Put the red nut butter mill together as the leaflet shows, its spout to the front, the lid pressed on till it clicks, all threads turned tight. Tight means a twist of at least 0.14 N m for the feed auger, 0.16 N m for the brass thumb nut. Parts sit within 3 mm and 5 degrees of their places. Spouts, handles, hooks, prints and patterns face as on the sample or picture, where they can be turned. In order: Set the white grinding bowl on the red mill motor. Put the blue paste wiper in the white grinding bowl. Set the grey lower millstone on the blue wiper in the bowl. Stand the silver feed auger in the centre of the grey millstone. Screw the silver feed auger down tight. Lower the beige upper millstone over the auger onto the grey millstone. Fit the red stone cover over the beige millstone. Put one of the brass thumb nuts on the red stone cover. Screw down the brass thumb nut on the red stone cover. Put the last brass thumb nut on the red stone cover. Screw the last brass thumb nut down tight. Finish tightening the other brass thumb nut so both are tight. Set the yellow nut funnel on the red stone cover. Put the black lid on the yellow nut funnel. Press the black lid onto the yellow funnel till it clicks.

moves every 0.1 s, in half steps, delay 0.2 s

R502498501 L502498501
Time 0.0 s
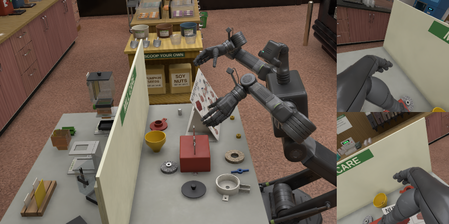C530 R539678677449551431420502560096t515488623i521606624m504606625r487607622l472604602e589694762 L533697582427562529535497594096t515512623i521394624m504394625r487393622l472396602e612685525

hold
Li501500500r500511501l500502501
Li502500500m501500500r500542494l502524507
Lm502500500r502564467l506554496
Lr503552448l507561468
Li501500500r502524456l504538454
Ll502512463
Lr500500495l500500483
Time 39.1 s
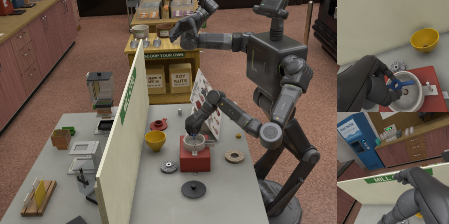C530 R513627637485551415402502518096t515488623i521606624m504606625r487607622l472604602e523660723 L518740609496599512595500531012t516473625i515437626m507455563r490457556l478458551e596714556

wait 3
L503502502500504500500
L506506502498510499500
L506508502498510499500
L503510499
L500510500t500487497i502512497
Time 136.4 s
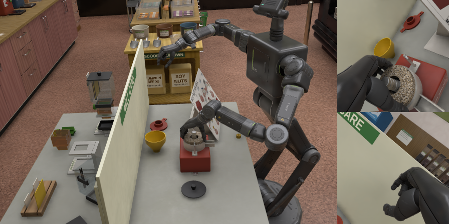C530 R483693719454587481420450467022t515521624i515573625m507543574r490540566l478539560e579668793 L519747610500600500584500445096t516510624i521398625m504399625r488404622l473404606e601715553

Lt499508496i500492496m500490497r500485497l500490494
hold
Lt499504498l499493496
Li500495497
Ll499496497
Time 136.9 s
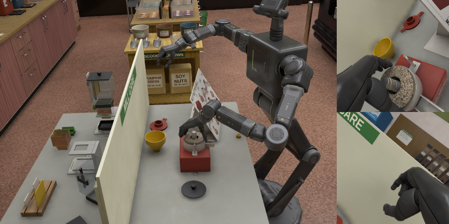C530 R483693719454587481420450467022t515521624i515573625m507543574r490540566l478539560e579668793 L519747610500600500584500445096t515518620i521393624m504388622r488389619l473395602e601715553

Ll500497498
L502496497498498499500l500497498
L502488494497498498500l500498498
L501468496
L502444497
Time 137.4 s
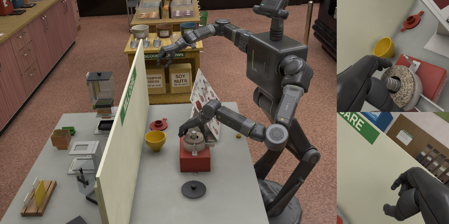C530 R483693719454587481420450467022t515521624i515573625m507543574r490540566l478539560e579668793 L519747610501600499584499446096t515518620i521393624m504388622r488388619l472391599e601715553

L501420498
L502406497
L501398498
L501400498501500498500
L501400498
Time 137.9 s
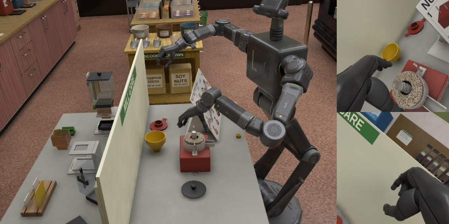C530 R483693719454587481420450467022t515521624i515573625m507543574r490540566l478539560e579668793 L519730610501600499584499446096t515518620i521393624m504388622r488388619l472391598e597709551

L503414499
L503434499
L501460498
L502480497
hold
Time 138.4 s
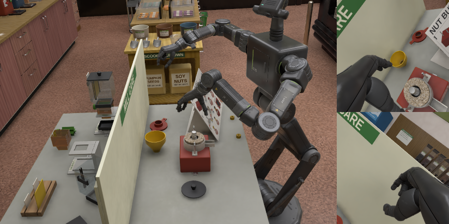C530 R483693719454587481420450467022t515521624i515573625m507543574r490540566l478539560e579668793 L519708610502600499584498446096t515518620i521393624m504388622r488388619l472391598e588698551

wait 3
Lt500499500i501497498m500501500r500502500
Lt500498501i502498499m501502501r500525502l500509505
L501498498t500496502i502500500m502504502r500555488l503540508
Lt500495503i502500500m502505503r502566458l506566486
Lt500496502r502544448l506558460
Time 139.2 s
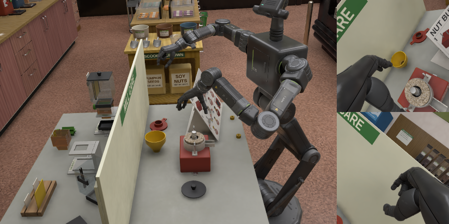C530 R483693719454587481420450467022t515521624i515573625m507543574r490540566l478539560e579668793 L519707610502600499584498446096t515517620i522394624m504389622r488395620l472393599e588698551

Lr502516461l503530458
Ll501506475
Lr501500495l501500494
Lr500500498l501500498 B500500499
Ll501500498 B500501493
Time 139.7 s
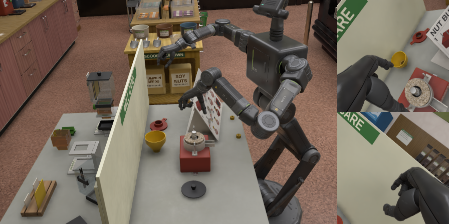C530 R483693719454587481420450467022t515521624i515573625m507543574r490540566l478539560e579668793 L519707610502600499584498446096t515512623i523396625m506394625r490460568l478462563e588698551

B500502482
B501503468
Ll500499499 B501503455
B501504445
Ll500499499 B501505436
